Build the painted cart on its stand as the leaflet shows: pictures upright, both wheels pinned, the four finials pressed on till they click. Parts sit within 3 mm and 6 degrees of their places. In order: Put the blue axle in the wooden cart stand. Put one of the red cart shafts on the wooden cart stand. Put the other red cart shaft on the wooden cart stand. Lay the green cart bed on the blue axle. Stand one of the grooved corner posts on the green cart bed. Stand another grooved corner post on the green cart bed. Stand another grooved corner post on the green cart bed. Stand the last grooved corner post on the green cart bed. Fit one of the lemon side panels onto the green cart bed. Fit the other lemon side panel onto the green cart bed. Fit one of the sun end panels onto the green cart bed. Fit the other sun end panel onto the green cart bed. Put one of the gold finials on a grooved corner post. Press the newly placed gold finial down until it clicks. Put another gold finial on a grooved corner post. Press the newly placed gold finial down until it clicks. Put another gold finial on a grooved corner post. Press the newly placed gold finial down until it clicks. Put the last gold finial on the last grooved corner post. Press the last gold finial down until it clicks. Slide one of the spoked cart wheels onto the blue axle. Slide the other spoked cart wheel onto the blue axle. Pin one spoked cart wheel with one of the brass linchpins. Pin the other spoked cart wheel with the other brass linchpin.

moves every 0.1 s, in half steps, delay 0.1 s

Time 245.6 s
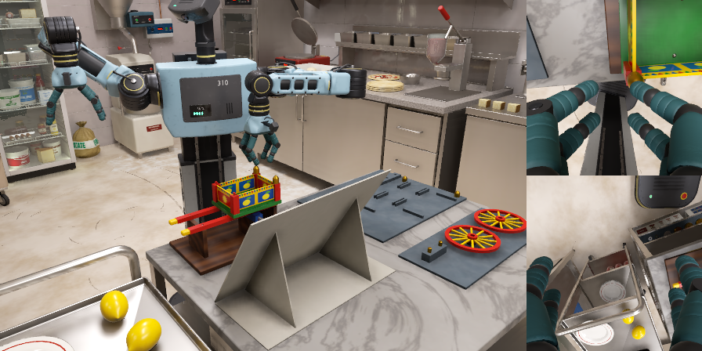C521 R372568543500600500596500527112t519434631i519566631m481566631r481434631e340527611 L495608562499600499414499449028t518521630i519477631m481478631r481522631e566559591

L503526503
Lt501503502
Lt501504503
L506518502t501505504
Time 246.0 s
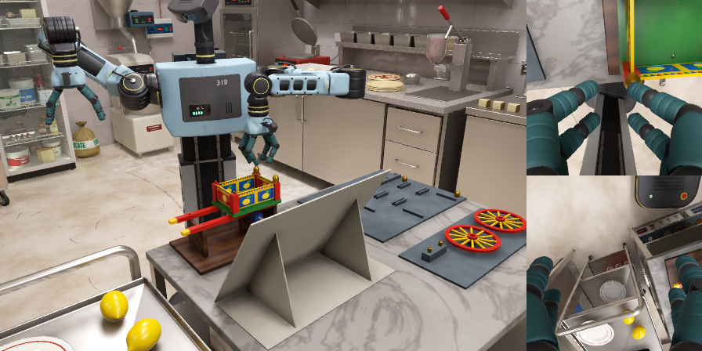C521 R371569544501600500596500527112t519434631i519566631m481566631r481434631e340527611 L494609562499600497414498449026t518519629i519477631m481478631r481522631e566560591

L506500502t501506504
L506480502t501507504
L504478501
L502482501t500504502
